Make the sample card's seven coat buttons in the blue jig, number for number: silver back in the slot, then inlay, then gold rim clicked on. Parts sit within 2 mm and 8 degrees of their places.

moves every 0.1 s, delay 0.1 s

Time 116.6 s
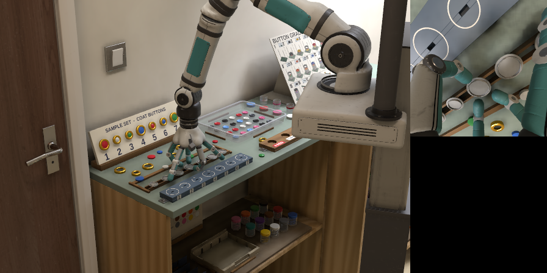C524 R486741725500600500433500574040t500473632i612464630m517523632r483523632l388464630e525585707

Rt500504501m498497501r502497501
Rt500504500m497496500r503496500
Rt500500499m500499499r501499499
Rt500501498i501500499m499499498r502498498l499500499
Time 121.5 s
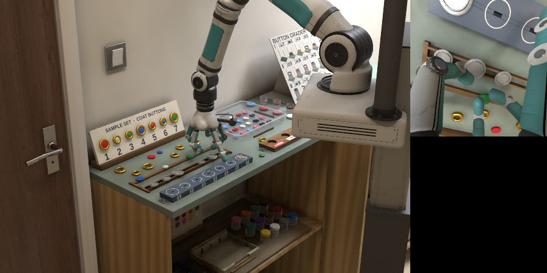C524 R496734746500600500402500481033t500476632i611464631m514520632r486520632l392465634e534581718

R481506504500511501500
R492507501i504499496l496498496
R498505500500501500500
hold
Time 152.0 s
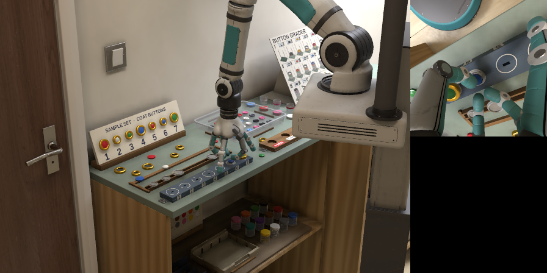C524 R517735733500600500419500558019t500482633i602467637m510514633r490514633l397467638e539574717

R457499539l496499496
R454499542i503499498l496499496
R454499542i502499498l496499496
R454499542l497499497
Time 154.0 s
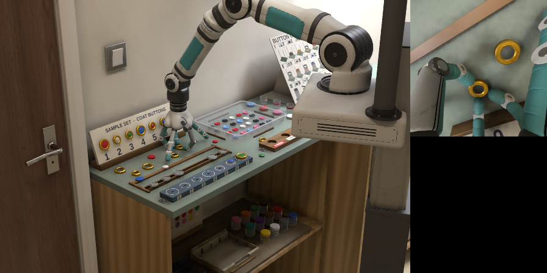C524 R476744769500600500419500558029t500478633i614463628m513518633r487519633l387463629e529604727

Rt500500499m500499500r500499500l500501500
Rt500502498i499500501m499498498r501498498l502501502
R501498499t500503497i496501503m498497497r502498497l506502505
R502493498i494502505r502498498l506502505
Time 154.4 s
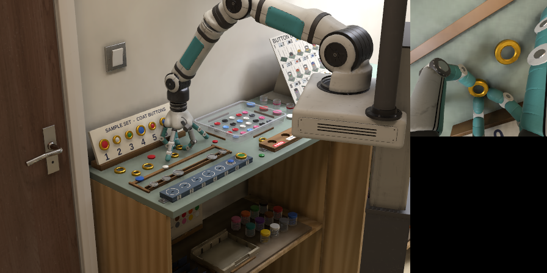C524 R476743769500600500419500558026t500479632i611464631m512517633r487517633l388464630e529604727

R506487495i494502505l506502505
R515478487i494502505l506502505
R526473478500499501500i494502505l506502505
R537477468i494502504l506502504
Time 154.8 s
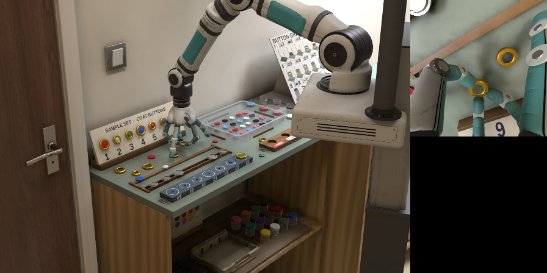C524 R479738767500600500419500558025t500479632i605466636m512517632r488517632l395466636e530597726

R545487461500499500500i498501502l506502504
R548495457500498499500l505502503
R548498457499498499500i499500501l505502503
R548500458499498499500i499500500l504502502
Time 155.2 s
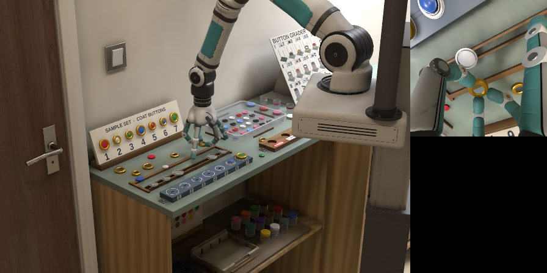C524 R497732751499600501418499557025t500479632i601468639m512517632r488517632l402468640e536580720

R546500460i501499499l503501502
R539502466500499500500
R530504474
R517507485
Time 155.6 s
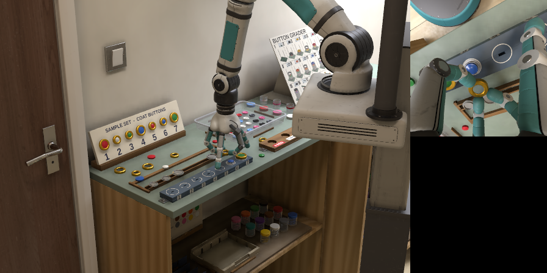C524 R515732734499600501416499555025t500479632i599468641m512517632r488517632l406470643e540572716

R507508494499499499500
hold
hold
R501499500
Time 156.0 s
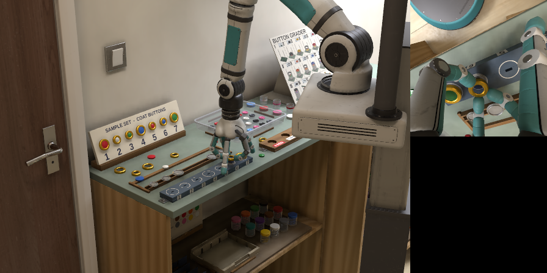C524 R520735730500600500416500554025t500479632i599467640m512517632r488517632l406470643e539574716

hold
hold
R501501501
R501503500
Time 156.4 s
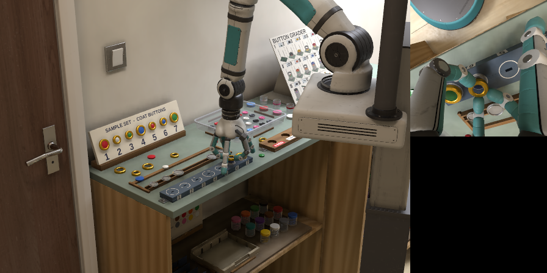C524 R520735730500600500416500554025t500479632i599467640m512517632r488517632l406470643e539574716

R501504500
R501504500
R502504500
R502504500
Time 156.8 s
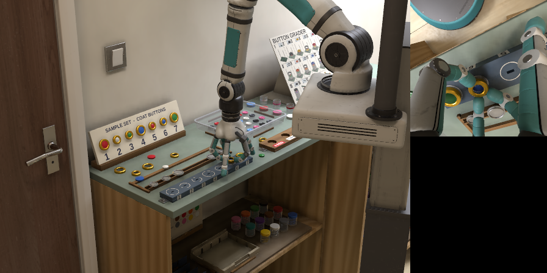C524 R520737730500600500416500554025t500479632i599467640m512517632r488517632l406470643e538575717

R501502500
hold
hold
R501502500t500503499i505499496m499497498l496498497
R501505500i507498494l492497495
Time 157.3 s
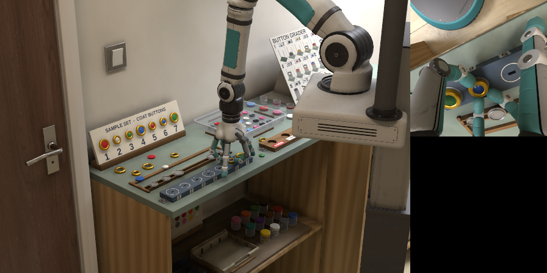C524 R520738730500600500416500554025t500480632i599467640m512517632r488517632l406470643e538576717

R501508500i508497493l490497494
R501510500i509497493l492498495
R501509500m498496499r502497499l496499497
R501509499t500504500m497496499r502496499l497499497
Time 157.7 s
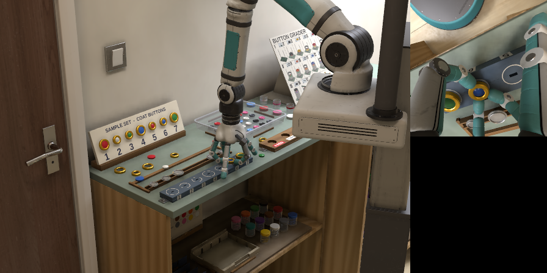C524 R520740730500600500416500554025t500480630i603466638m513517631r488517631l396466637e537577718

R501509499
R501509499500500500500t500505500m496495499r503496499l500500499
hold
Rt500506499i499500501m496495498r504495498l502500502
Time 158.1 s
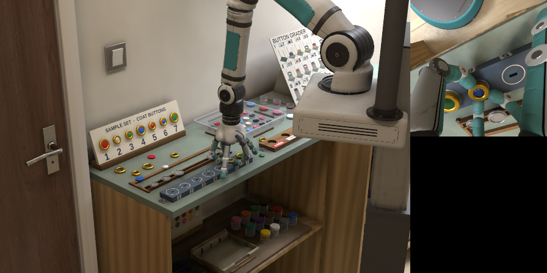C524 R520740730499600501416499554025t500481629i609465633m512517631r487517631l395466635e537578718

hold
Rm495494498r505494498l502501502
Rt500507498i499501501m495493497r505494497
R502506500
R502500500t500508498i498501501r505493497l503501502
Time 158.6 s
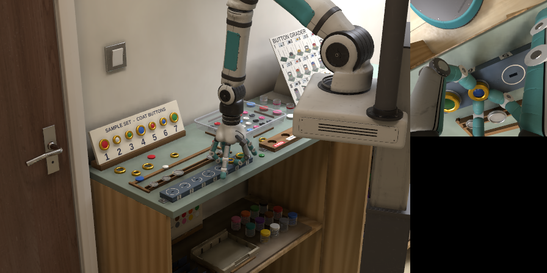C524 R520740730499600501416499554025t500481629i608465634m512517630r487517631l396466637e537578718

R502494499i497501502m494492496r506493496l505501503
R501493499t500508496i495502504l506502504
Rt500507495i494502504m495493496r504494496l507502504
R501498500t500506496i494502504m497495498r503496498l507502504
